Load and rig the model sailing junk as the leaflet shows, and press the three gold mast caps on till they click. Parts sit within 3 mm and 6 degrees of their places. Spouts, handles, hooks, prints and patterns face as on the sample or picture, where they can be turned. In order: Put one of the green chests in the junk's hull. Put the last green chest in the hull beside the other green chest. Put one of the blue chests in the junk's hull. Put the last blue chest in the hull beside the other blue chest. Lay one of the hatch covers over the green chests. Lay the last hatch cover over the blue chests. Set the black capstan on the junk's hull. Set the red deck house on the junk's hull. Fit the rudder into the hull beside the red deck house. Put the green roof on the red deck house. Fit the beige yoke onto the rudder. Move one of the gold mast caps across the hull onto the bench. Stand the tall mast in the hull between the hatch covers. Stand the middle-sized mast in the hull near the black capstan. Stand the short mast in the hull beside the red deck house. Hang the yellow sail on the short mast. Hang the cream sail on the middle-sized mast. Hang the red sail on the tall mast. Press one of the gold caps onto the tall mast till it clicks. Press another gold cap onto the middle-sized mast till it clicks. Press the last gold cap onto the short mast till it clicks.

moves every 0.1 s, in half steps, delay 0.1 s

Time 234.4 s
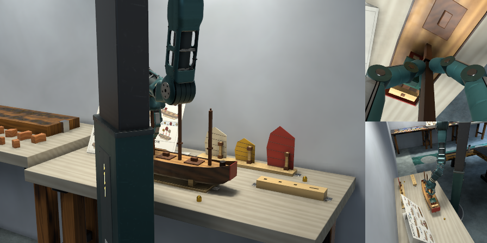C514 R472624679502600502448503415006t500490651i512507653m491505653e498569608

R501520498i481493490m518496491
Rt500508496i484491491
hold
hold
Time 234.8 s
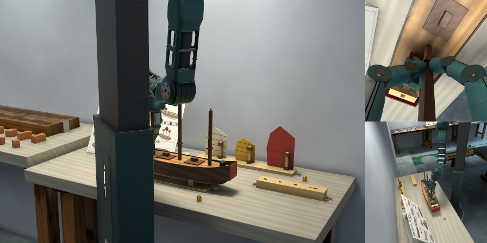C514 R472624679502600502448503415006t500491651i512507653m491505653e498569608

hold
R499522498
hold
hold
R501512498
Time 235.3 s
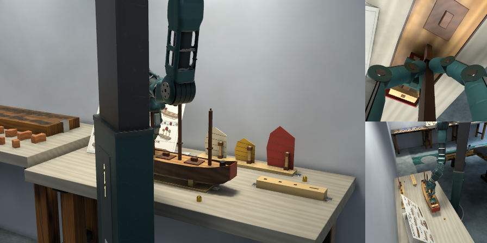C514 R472624680502600503448503415006t500491651i512507653m491505653e498569608

R501504498t500506497i488493494m511493494
R500504500t500502499i496498498m504498498
Rt500499500i501500500m500500499
R501504498t500499500m499500500
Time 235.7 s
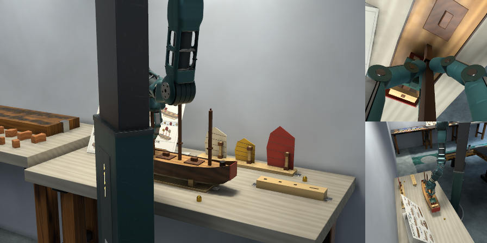C514 R472624680502600502448503415007t500491651i513507653m490506653e498569608

Rt500498500i501501500m499501500
Rt500498500i502501500m498501500
Rt500494500i505503499m494503499
Rt500493500m493504499
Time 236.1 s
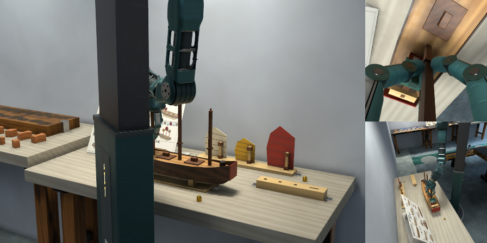C514 R472624679502600502448503415012t500488651i514508653m488507653e498569608

Rt500494501i502501500m495503500
hold
Rt500498501
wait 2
R500488500t500498500i502501500m499501500
